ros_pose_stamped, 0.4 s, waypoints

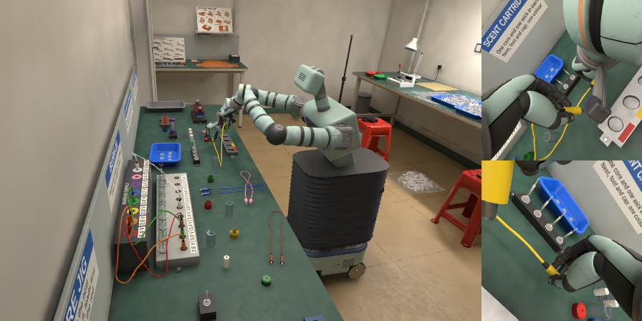R 680 -152 61, 1 -2 -100, 100 8 0, 7, tips 12 26 105, 20 46 105, 4 46 106. L 621 -63 163, -10 -3 -99, -97 22 9, 6, tips 12 -30 104, 19 -49 105, 5 -48 105. Base. Camera 906 1446 747, -21 -87 -45, -98 21 5
right_pose: {position: {x: 0.6799, y: -0.1519, z: 0.0608}, orientation: {x: 0.677, y: 0.736, z: -0.004, w: 0.007}}
right_gripper: {position: 0.0069}
right_thumb: {thumb_x: 0.0118, thumb_y: 0.0263, thumb_z: 0.1046}
right_index: {index_x: 0.0198, index_y: 0.0462, index_z: 0.1054}
right_middle: {middle_x: 0.0044, middle_y: 0.0456, middle_z: 0.1058}
left_pose: {position: {x: 0.6211, y: -0.0631, z: 0.1629}, orientation: {x: 0.624, y: -0.779, z: -0.019, w: 0.048}}
left_gripper: {position: 0.0061}
left_thumb: {thumb_x: 0.0122, thumb_y: -0.0298, thumb_z: 0.1043}
left_index: {index_x: 0.0193, index_y: -0.0486, index_z: 0.1049}
left_middle: {middle_x: 0.0053, middle_y: -0.0485, middle_z: 0.1046}
base: {forward: 0.0000, left: 0.0000, turn_left: 0.000}

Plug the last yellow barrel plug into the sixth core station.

right_pose: {position: {x: 0.6799, y: -0.1517, z: 0.0608}, orientation: {x: 0.677, y: 0.736, z: -0.003, w: 0.009}}
right_gripper: {position: 0.0003}
right_thumb: {thumb_x: 0.0132, thumb_y: 0.0444, thumb_z: 0.0986}
right_index: {index_x: 0.0181, index_y: 0.0380, index_z: 0.1022}
right_middle: {middle_x: 0.0043, middle_y: 0.0366, middle_z: 0.1016}
left_pose: {position: {x: 0.6211, y: -0.0629, z: 0.1629}, orientation: {x: 0.624, y: -0.779, z: -0.018, w: 0.047}}
left_gripper: {position: 0.0000}
left_thumb: {thumb_x: 0.0135, thumb_y: -0.0363, thumb_z: 0.1023}
left_index: {index_x: 0.0183, index_y: -0.0432, index_z: 0.1031}
left_middle: {middle_x: 0.0052, middle_y: -0.0453, middle_z: 0.1028}
base: {forward: -0.0001, left: -0.0002, turn_left: 0.000}
